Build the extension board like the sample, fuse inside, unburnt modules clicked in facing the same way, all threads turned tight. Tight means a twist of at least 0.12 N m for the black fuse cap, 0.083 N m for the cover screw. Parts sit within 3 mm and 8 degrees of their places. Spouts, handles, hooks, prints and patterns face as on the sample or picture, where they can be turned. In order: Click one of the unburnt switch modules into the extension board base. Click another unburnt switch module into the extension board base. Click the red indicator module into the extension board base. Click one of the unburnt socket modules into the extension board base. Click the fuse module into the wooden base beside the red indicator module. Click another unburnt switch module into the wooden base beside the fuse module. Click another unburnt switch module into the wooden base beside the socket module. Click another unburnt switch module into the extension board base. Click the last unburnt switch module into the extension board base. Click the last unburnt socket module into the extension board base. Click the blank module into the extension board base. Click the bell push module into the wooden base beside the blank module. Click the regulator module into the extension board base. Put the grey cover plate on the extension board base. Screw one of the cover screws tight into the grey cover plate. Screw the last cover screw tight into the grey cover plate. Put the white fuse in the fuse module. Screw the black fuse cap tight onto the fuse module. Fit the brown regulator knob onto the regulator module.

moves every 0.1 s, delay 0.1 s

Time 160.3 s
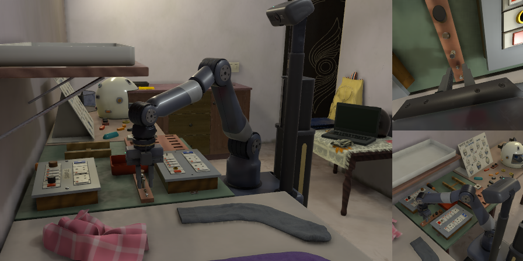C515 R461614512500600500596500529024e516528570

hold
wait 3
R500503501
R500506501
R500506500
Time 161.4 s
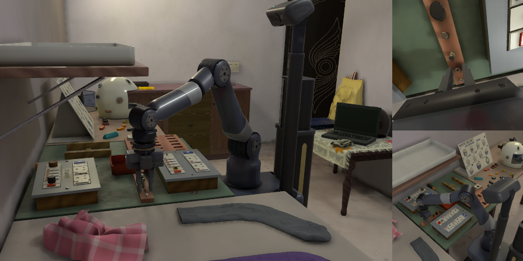C515 R461617512500600500596500528024e515529570

hold
R501499501500500500500
hold
hold
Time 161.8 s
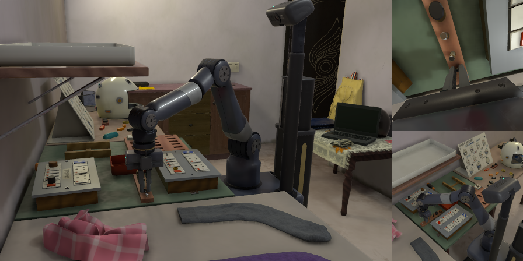C515 R461617512500600500596500528009e515529570

hold
hold
R500499501
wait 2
R500494501
R500488501
R501479501
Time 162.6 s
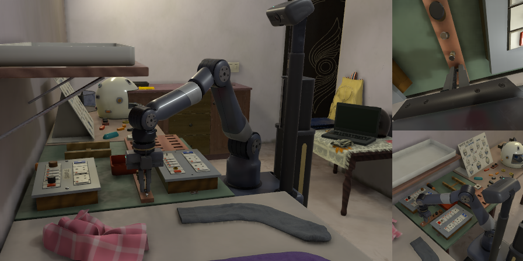C515 R461615512500600500596500528008e516529570

R502474502
R507474504500496500500
R513480506500490500500
R520487508500476500500
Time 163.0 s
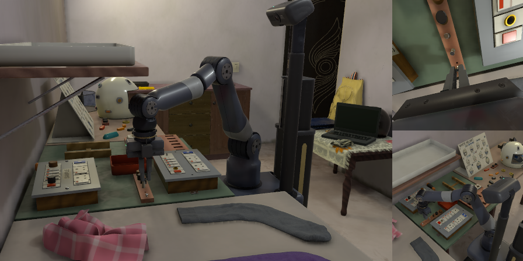C515 R463605513500600500595500532008e520525573

R524492509500462500500
R525496510500456500500
R524498510500454500500
R524498510500455500500
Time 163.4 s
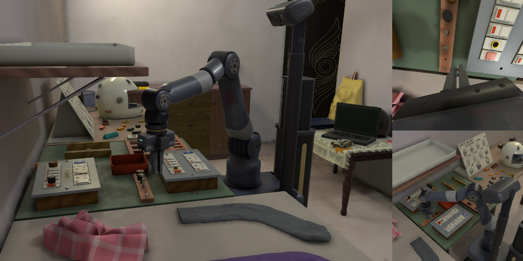C515 R473603516500600500564500577008e527521579

R525498510500454500500
R525498510500454500500
R524499509500454500500
R524499509500455499500
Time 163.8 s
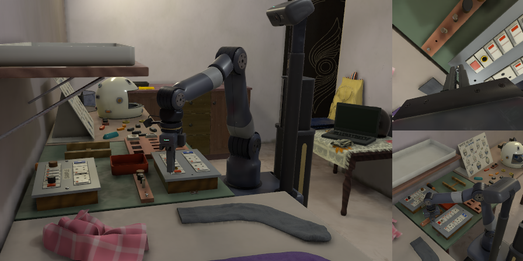C515 R483602520499600499500501600008e534517585

R525498510500455499500
R525499510500460500500
R524501509500467500500
R517502507500481500500
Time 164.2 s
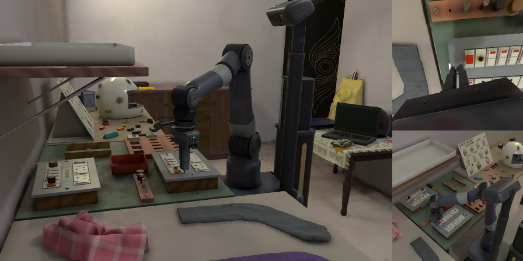C515 R494602524500600499442500581008e540515591

R510502505
R504502503
hold
hold
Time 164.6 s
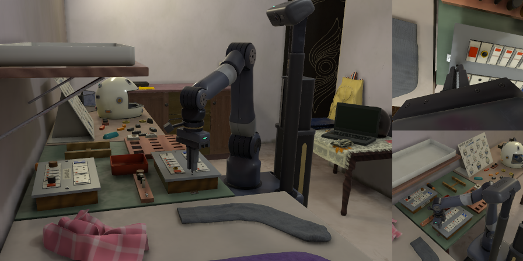C515 R498603525500600499433500574008e541515592

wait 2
R500501500
R501503499500499499500
R501505500
R500505501500500500500
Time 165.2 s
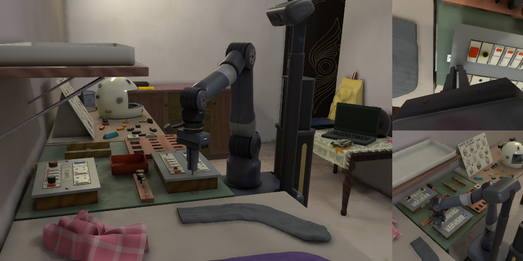C515 R498604525501600500432501574008e541515591

hold
hold
hold
R500501501
